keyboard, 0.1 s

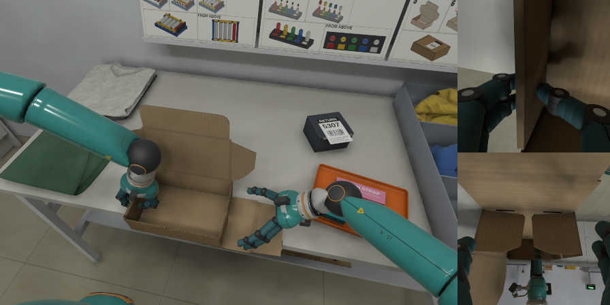R 49 608 312, -76 63 17, -16 7 -99, 126, tips 0 -73 147, 12 72 147, -12 72 147. L -252 627 358, -33 94 7, 92 33 -21, 5, tips 0 10 143, 12 -12 146, -12 -12 145. Base. Camera 1477, 0 76 65, 100 1 0

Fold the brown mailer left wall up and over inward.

R> d10 r6 s4 i2 q1 l1 x5 L> z4 thumb 0 3 0 index 0 -2 0 middle 0 -2 0
